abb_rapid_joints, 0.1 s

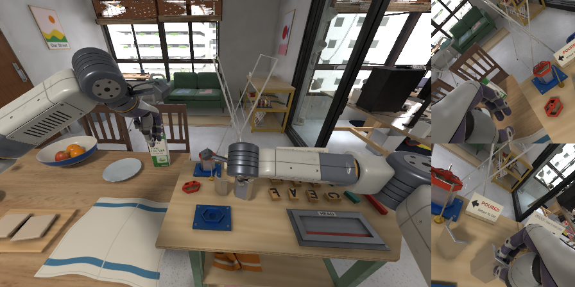R joints 91 26 -89 113 -130 102 -79, 540 -62 966, 9 -3 -100, 94 -33 9, 0, tips 15 39 124, 24 54 125, 7 53 126, -10 40 60, -21 40 54. L joints 96 51 -63 111 73 -98 54, 536 217 1127, 0 0 -100, -100 0 0, 15, tips 15 -32 124, 24 -62 125, 6 -62 126, -10 -40 66, -21 -39 59. Torso joints 637. Camera 139 6 1370, 85 6 -53, 7 -100 0
T_ROB_R: MoveAbsJ [90.9,25.8,-88.6,112.9,-129.7,101.9,-78.5], vmax, fine, tool0;
T_ROB_R: g_MoveTo 0.0;
T_ROB_R: Set_thumb [15.1,38.7,124.2];
T_ROB_R: Set_index [23.8,53.7,125.3];
T_ROB_R: Set_middle [6.7,53.3,125.8];
T_ROB_R: Set_ring [-9.8,39.9,60.1];
T_ROB_R: Set_little [-21.0,40.1,53.9];
T_ROB_L: MoveAbsJ [96.1,51.2,-63.4,111.2,73.0,-98.0,54.3], vmax, fine, tool0;
T_ROB_L: g_MoveTo 15.3;
T_ROB_L: Set_thumb [15.2,-31.8,124.2];
T_ROB_L: Set_index [23.6,-62.3,125.1];
T_ROB_L: Set_middle [5.8,-61.9,125.5];
T_ROB_L: Set_ring [-10.1,-39.8,66.1];
T_ROB_L: Set_little [-21.1,-39.1,59.3];
Set_torso [636.9];

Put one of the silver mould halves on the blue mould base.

T_ROB_R: MoveAbsJ [94.7,21.9,-90.5,117.1,-125.7,100.7,-76.6], vmax, fine, tool0;
T_ROB_R: Set_thumb [15.8,47.4,121.3];
T_ROB_R: Set_index [22.9,50.1,124.2];
T_ROB_R: Set_middle [6.2,48.6,123.6];
T_ROB_R: Set_ring [-9.8,40.4,58.3];
T_ROB_R: Set_little [-20.8,40.1,52.9];
T_ROB_L: MoveAbsJ [96.5,51.1,-63.3,110.8,73.3,-98.4,54.1], vmax, fine, tool0;
T_ROB_L: g_MoveTo 15.8;
T_ROB_L: Set_thumb [15.3,-31.7,124.2];
T_ROB_L: Set_index [23.7,-61.9,125.3];
T_ROB_L: Set_middle [5.8,-62.1,125.6];
T_ROB_L: Set_ring [-10.2,-40.3,65.7];
T_ROB_L: Set_little [-20.7,-39.1,59.3];
Set_torso [633.4];
